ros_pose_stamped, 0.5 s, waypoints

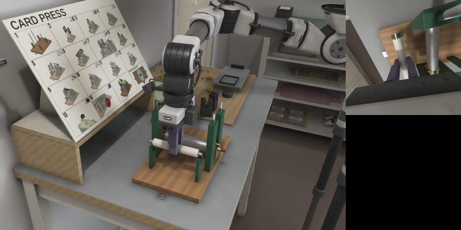R 577 475 100, 0 1 -100, -2 -100 -1, 19. Base. Camera 357 1095 550, 30 -82 -48, -93 -37 4
pose: {position: {x: 0.5767, y: 0.4746, z: 0.0997}, orientation: {x: -1.000, y: 0.012, z: 0.002, w: 0.003}}
gripper: {position: 0.0187}
base: {forward: 0.0000, left: 0.0000, turn_left: 0.000}

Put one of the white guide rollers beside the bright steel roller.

pose: {position: {x: 0.5772, y: 0.4753, z: 0.0961}, orientation: {x: -1.000, y: 0.012, z: 0.001, w: 0.003}}
gripper: {position: 0.0078}
base: {forward: -0.0001, left: -0.0001, turn_left: 0.000}
